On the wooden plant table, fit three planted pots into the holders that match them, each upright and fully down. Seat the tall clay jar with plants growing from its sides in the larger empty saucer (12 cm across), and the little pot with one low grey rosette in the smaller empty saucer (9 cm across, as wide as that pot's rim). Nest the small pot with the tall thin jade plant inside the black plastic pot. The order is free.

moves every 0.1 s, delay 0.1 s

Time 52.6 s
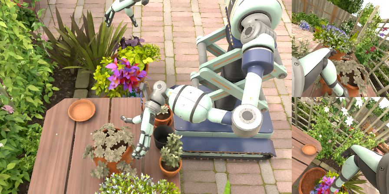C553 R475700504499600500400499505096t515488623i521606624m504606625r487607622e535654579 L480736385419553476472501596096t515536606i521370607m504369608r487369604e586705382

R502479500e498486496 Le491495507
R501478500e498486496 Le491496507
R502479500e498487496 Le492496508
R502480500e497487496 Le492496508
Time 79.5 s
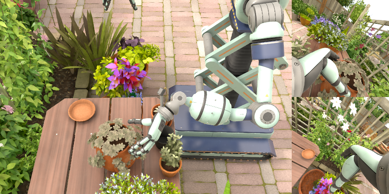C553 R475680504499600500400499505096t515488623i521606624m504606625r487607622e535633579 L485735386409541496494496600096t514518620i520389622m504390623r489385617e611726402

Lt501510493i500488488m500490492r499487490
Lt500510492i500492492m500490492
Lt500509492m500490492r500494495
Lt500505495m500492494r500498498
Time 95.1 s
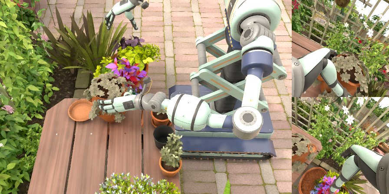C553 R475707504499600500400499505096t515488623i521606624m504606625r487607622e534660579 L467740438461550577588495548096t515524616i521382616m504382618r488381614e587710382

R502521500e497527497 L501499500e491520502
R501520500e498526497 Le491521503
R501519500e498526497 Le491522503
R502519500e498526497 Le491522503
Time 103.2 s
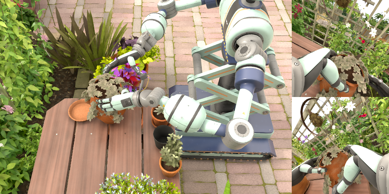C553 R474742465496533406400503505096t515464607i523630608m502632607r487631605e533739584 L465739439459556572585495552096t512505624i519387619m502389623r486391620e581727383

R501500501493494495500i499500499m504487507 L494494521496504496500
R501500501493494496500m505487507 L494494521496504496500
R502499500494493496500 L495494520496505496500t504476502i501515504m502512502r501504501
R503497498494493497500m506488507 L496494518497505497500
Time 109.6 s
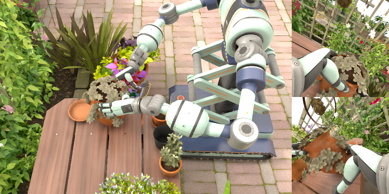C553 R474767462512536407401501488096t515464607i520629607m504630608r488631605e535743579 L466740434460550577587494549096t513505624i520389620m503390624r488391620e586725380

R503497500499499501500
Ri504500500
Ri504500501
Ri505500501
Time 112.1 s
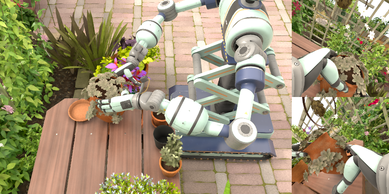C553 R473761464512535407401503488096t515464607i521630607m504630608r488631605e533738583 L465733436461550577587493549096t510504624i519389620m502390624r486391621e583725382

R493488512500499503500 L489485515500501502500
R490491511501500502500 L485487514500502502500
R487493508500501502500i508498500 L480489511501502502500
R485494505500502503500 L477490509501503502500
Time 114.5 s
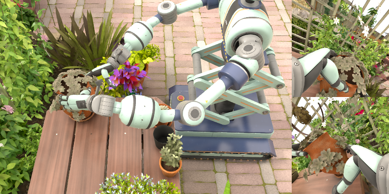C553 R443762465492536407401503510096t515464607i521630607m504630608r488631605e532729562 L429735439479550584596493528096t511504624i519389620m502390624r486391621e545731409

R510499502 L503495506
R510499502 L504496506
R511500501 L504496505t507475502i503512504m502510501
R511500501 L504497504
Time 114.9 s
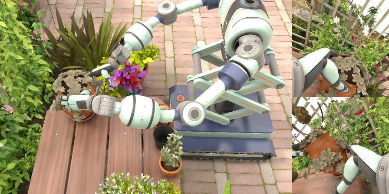C553 R443764466492536407401503510096t515464607i521629607m504630608r488631605e532730562 L429737440479550584596493529096t511504624i519389620m502390624r486391621e545733409

R511500500 L503496503
R511500500i509499501 L503496503
R511500500 L503497502
R510500500 L503499501501500500500
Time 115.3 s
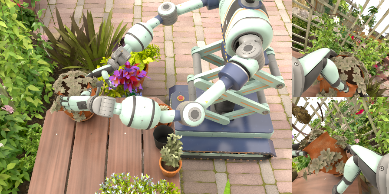C553 R443765466492535407400503509096t515464607i523630607m504630608r488631605e532731562 L429738440478550584596494528096t512504624i519389620m502390624r486391621e545733409

R510501500i507498501 L502500501t505475502r499505501
R510502501i505498501 L502501501
Ri504498501
Lt503475501r498503501
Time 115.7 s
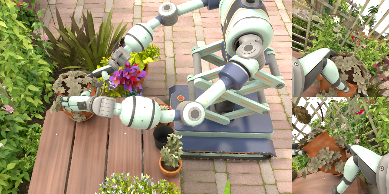C553 R442766466492535407400502509096t515464607i525630607m504630608r488631605e533731560 L429738440478550584596494529096t513504624i520389620m503390624r487392620e545733410

Ri502499501
R510499500
Ri501499501
Ri500498501
L502503501t502483502i502509503m501508501r498503501
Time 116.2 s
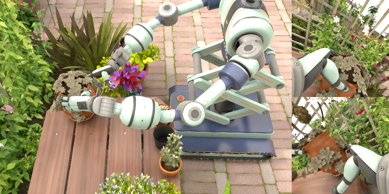C553 R442766466492535407400501509096t515464607i523630607m504630608r488631605e533730560 L429738440478550584596494528096t513504624i520388620m503390623r488391620e545733410

R510502503i500499501 L502502500t501494501i501503501m500503500r499501500
R511505507 Lt499500500i500499500m500499500r499500500
R511507513 L501501498t499500500i500499499r499499500
R510507520i499500500 Lt500500501i500499499m500499499r499499499
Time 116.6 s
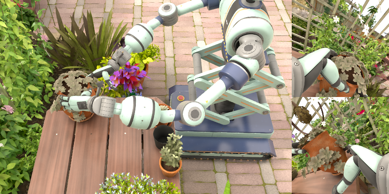C553 R443768468492536407400501508096t515464607i523629608m504630608r488631605e533733564 L429738440479550584596494528096t513506624i520387620m503388623r488390620e545733410

R510503525i498501499 Lt500500501i500499499m500499499r499498499
R512501528 Lt500500501i500496498m500497498r499496498
R517498530 L503498496500500500500t499504499i500493495m500494496r499492495
R521495531499500499500 L505494492t499512495i500489493m501491494r500491494
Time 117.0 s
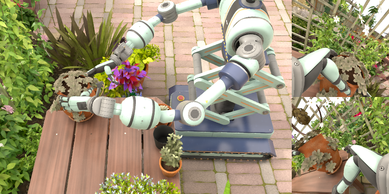C553 R445768478492536407400500509096t515464607i522630607m504630608r488631605e533738574 L429738439479549584596493528096t515511623i520385618m503387622r487387618e545733410

R521493530499501500500 L508486487t499519490i501487490m501490492r500493494
R520492525 L511478485t501518489m501490492r501492494
R516494518500499500500 L514469485t500513491m500490492r500492494e499484496
R510496511 L517464486t499509491i500498498m500493494r500491493
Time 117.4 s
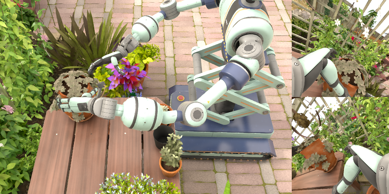C553 R453766491490536407401500510096t515464607i521630607m504630608r488631605e538746594 L433730433479550584596493528096t515531613i521371608m504373611r488375609e547729406

R506498504 L517463486t501505494
L515468489t501503496
L511477493
R503500500 L507486495
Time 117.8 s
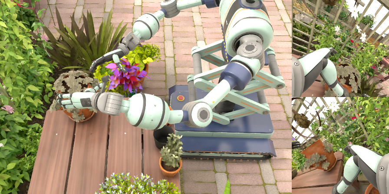C553 R454765492491536407400500510096t515464607i521630607m504630608r488631605e538746596 L438717428479550584596493528096t515536607i521370607m504369608r487369604e550724402

L504493498
hold
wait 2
Lt500498502i501503503m500502501r500502501
Lt502492508i502506508m501507507r499519507
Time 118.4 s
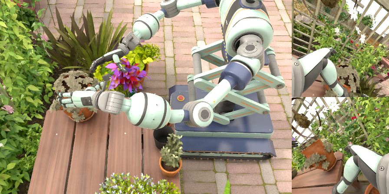C553 R454765493491536407400500510096t515464607i521630607m504630608r488631605e538746596 L439715428479550584596493528096t515536607i521371608m504370608r487369605e550723402

Lt502485512i502518514m502513511r500565504
Lt498480513i502520514m502515513r502582477
Lt501484509i501514508m502517511r503566454
Li500509504m501513507
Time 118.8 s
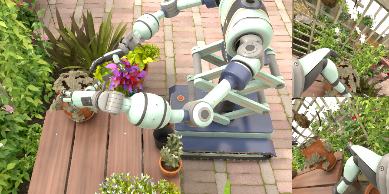C553 R454765493491536407400500510096t515464607i521630607m504630608r488631605e538746596 L439715428479550584596493528096t515519620i524388622m506383620r488445598e550723402

Lt500495502i500504502
Lr501501494
hold
hold
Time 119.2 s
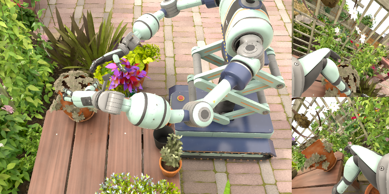C553 R454765493491536407400500510096t515464607i521630607m504630608r488631605e538746596 L439715428479550584596493528096t515512623i524394624m506394625r490460566e550723402

L507494501500499500500
L513488501499497500500
L523479499498495500500
L533473498498494500500
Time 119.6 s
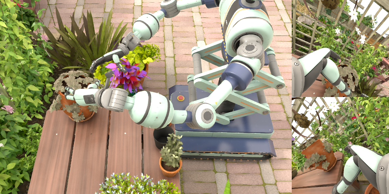C553 R454765493491536407400500510096t515464607i521630607m504630608r488631605e538746596 L443711428476551583594493532096t515512623i524394624m506394625r490460566e554723397

L542471493497493500500
L546474487497493500500e532489478
L548480480498494500500
L549487474498495499500
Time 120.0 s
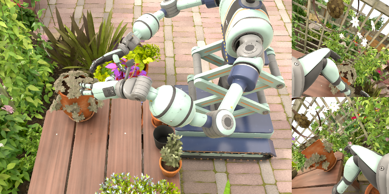C553 R454765493491535407400500510096t515464607i521630607m504630608r488631605e538746596 L461700422467554577591495542096t515512623i524394624m506394625r490460566e571718386

L548494470498495499500
L546498468498496500500
L546499467499496500500
L546500467499496499500
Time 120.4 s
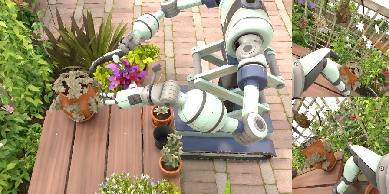C553 R454765492491536407400500510096t515464607i521630607m504630608r488631605e538746596 L480699408462556573587496549096t515512623i524394624m506394625r490460566e596710377

L547500466498496499500
L546500467498496500500e545476503
L547499467498496500500e539485505
L546499468498496500500e534489507
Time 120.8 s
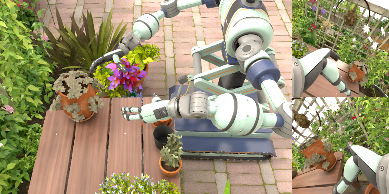C553 R454765493491535407400500510096t515464607i521630607m504630608r488631605e538746596 L497700395457558570584496554096t515512623i524394624m506394625r490460566e616699378

L545500467498496499500e531493508
L545501468498496499500
L545501467498496500500
L545505468498496499500
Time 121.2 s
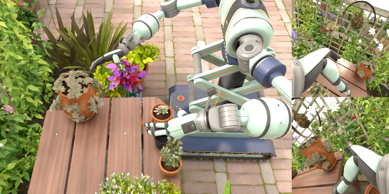C553 R454765493491536407400500510096t515464607i521630607m504630608r488631605e538746596 L518700379453560565580498560096t515512623i524394624m506394625r490460566e639696383

L541515470498496499500
L534527474498496499500
L524540480
L515548486499498500500
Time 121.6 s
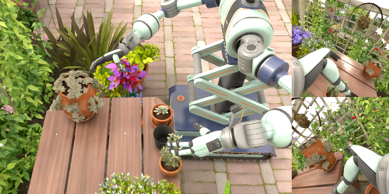C553 R454765493491536407400500510096t515464607i521630607m504630608r488631605e538746596 L532711367450562561576499565096t515512623i524394624m506394625r490460566e650700387

L508552491499498500500
L506553494
L505554495499499499500
L504553494
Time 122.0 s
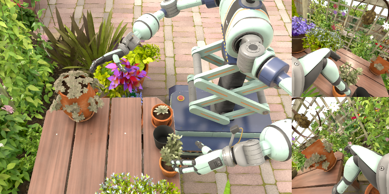C553 R454765493491536407400500510096t515464607i521630607m504630608r488631605e538746596 L534735364448562559575499566096t515512623i524394624m506394625r490460566e653708388

L504549494499499500500
L504544495499499500500
L504532497
L502519498
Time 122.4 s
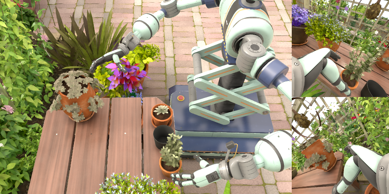C553 R454765492491536407400500510096t515464607i521630607m504630608r488631605e538746596 L535753362448562558574500567096t515512623i524394624m506394625r490460566e653715388

L501508499
L501502499500499500500
hold
hold
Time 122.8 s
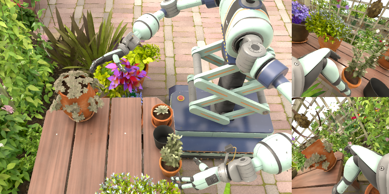C553 R454765493491536407400500510096t515464607i521630607m504630608r488631605e538746596 L535756361447563557574500568096t515512623i524394624m506394625r490460566e652716388

L498502503
L495506507
L490511511
L488515513
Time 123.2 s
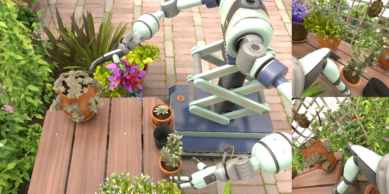C553 R454765493491536407400500510096t515464607i521630607m504630608r488631605e538746596 L532759364447563557574500568096t515512623i524394624m506394625r490460566e651716387

L487515514
L488514513
L489513512
L490513512
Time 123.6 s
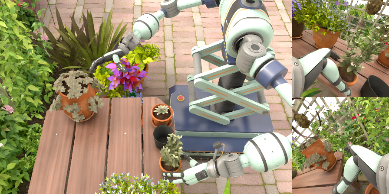C553 R454765493491536407400500510096t515464607i521630607m504630608r488631605e538746596 L527765370447563557574500568096t515512623i524394624m506394625r490460566e648716385

L491511510
L494508508
L497504504
hold
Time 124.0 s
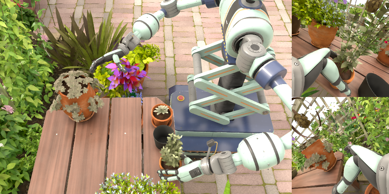C553 R454765493491536407400500510096t515464607i521630607m504630608r488631605e538746596 L524769374447563557574500568096t515512623i524394624m506394625r490460566e645716384

hold
Lt500494501i500502501m500502500
Lt500491501i500505501m500505500
Lm500505500
Lt500494500i500504500m500505500
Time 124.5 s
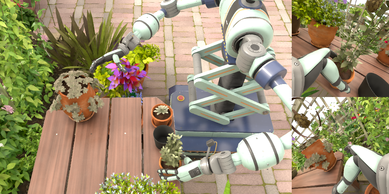C553 R454765493491536407400500510096t515464607i521630607m504630608r488631605e538746596 L524769374447563557574500568089t515504624i523401626m506398625r490460566e645716384

Lt500494500i500496499m500505500
Lt500494500m500505500
Lt500499500m500505500
Lm500505500
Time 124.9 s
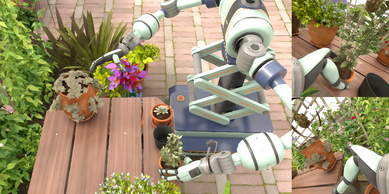C553 R454765493491536407400500510096t515464607i521630607m504630608r488631605e538746596 L524769374447563557574500568083t515499624i523398626m506403625r490460566e645716384

Lm500505500
Li500499500m500505500
Lt500497500m500501500
Lt500486501i500505502m500505500r500500499
Lt501474500i500511503m500510500r500500497
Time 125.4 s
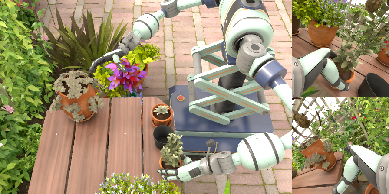C553 R454765493491536407400500510096t515464607i521630607m504630608r488631605e538746596 L524769374447563557574500568082t515500624i523397625m506408625r490460566e645716384

Lt502469498i499514503m500515499
Lm500517498r500500497
Lt501472497i499511502m500518498r500500497
hold
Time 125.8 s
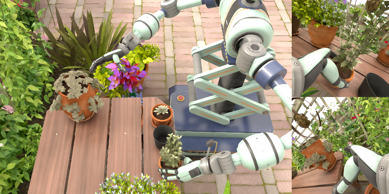C553 R454765493491536407400500510096t515464607i521630607m504630608r488631605e538746596 L524769374447563557574500568074t515495625i524403627m506408625r490460562e645716384

Lr500500497
Lt501471497r500500497
hold
Lr500499498
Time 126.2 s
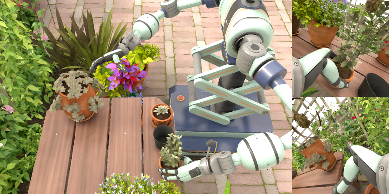C553 R454765493491536407400500510096t515464607i521630607m504630608r488631605e538746596 L524769374447563557574500568074t515495625i524403627m506408625r490459558e645716384

L501500499
hold
Lt502471497r499499499
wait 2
L501496499r500499499
L501490500
L501480500
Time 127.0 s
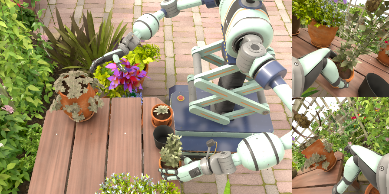C553 R454765493491536407400500510096t515464607i521630607m504630608r488631605e538746596 L524769373447563557574500568074t515495625i524403627m506408626r489458557e645716384

L501471500
L501463500
L501459500
L500460501500501500500
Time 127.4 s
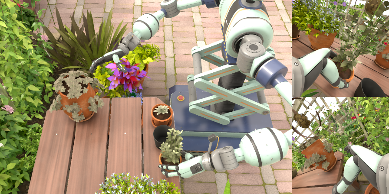C553 R454765492491536407400500510096t515464607i521630607m504630608r488631605e538746596 L524758374447563557574500568074t515495625i523403627m506408626r490457556e646710384

L500465504
L499474512500503500500
L497483520500505500500
L495492528500506501500
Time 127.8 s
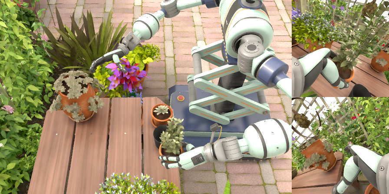C553 R454765492491536407400500510096t515464607i521630607m504630608r488631605e538746596 L523744376449563558575500566074t515495625i523403627m506408626r490457556e647703385

L494499535500507501500
L493501539500508500500
L493501538500509500500
L494502534500508500500
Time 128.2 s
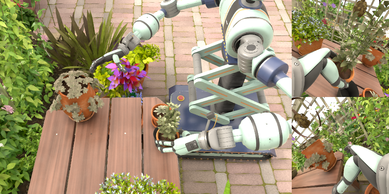C553 R454765492491536407400500510096t515464607i521630607m504630608r488631605e538746596 L521742391455563563581500558074t515495625i523403627m506408626r490457556e645701385

L495501528500506500500
L498500520500505500500
L499499512
L501499505
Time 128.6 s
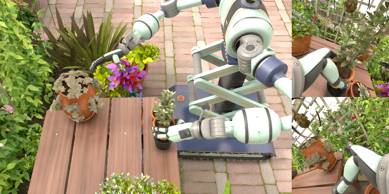C553 R454765493491536407400500510096t515464607i521630607m504630608r488631605e538746596 L518744404462564567587500549074t515495625i524403627m506408626r490457556e641700383

hold
hold
L501499499
L501500499
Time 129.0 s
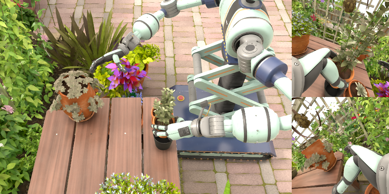C553 R454765493491536407400500510096t515464607i521630607m504630608r488631605e538746596 L518744405462563567587500549074t515495625i523403627m506408626r490457556e641700383

L502505499
L503511499
L504518500
L503524500
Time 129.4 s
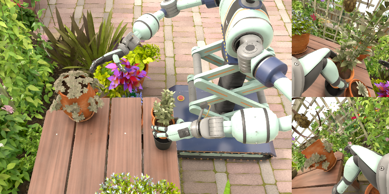C553 R454765493491536407400500510096t515464607i521630607m504630608r488631605e538746596 L518747405462563567587500549074t515495625i523403627m506408626r490457556e641701383

L503526499
L502526499
L502521499
L502515499
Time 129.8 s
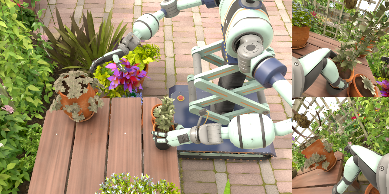C553 R454765492491536407400500510096t515464607i521630607m504630608r488631605e538746596 L519759406462563568587500549074t515495625i523403627m506408626r490457556e639705382

L502510498
L502507498
L502505499
hold
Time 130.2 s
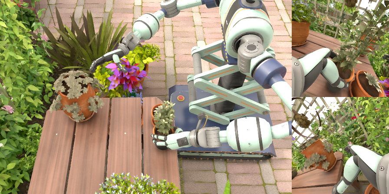C553 R454765493491536407400500510096t515464607i521630607m504630608r488631605e538746596 L519763405462563567587500549074t515495625i524403627m507408625r490457556e638706381

Li498508501
L502502500501501499500
hold
hold
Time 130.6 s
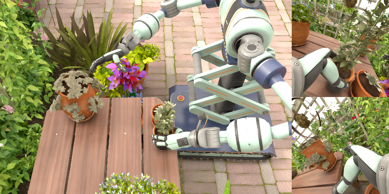C553 R454765493491536407400500510096t515464607i521630607m504630608r488631605e538746596 L518763405461563567587501549074t515495625i523404627m507407625r490457556e638708381

Lt501478499i499505501m499514499
L502503500t500493500i500502500m500505500
Lt500501500i500499500m500500501
Lm500499500
Li500499500
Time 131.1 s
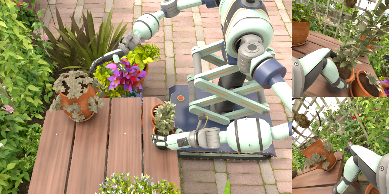C553 R454765493491536407400500510096t515464607i521630607m504630608r488631605e538746596 L519763405461563567587501549078t514497625i523402627m508406625r490457556e638708381

Lt501500500i500499500m499499500
Lt501502500i500497499m499498500
Lt501508500i500496499m498494500r500501503
Lt501513499i500495499m498489500r500502506
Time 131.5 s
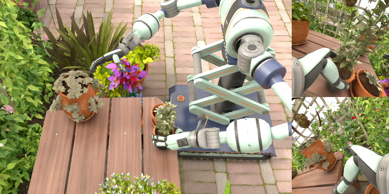C553 R454765493491536407400500510096t515464607i521630607m504630608r488631605e538746596 L519764406462563568587500549084t515501625i523400626m507403625r490457556e638708381

Lt500513498i500495499m499490500r500503507
Lt500507498i500497499r500501506
Lm500499500r500500504
L502499498
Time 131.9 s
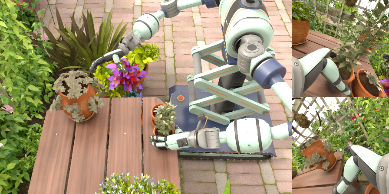C553 R454765493491536407400500510096t515464607i521630607m504630608r488631605e538746596 L519764406462563568587500549096t515512623i524395625m506393625r490460564e638707381

L504496495i500499500r500500502
L506492491
L510485484
L514479477
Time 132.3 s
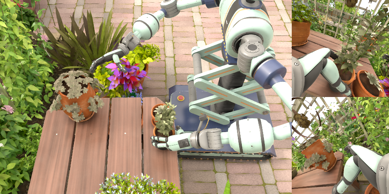C553 R454765493491536407400500510096t515464607i521630607m504630608r488631605e538746596 L520762403462563568587500549096t515513623i524395625m506393625r490460566e640708382

L516475474
L517474473
L516475473
L515477476
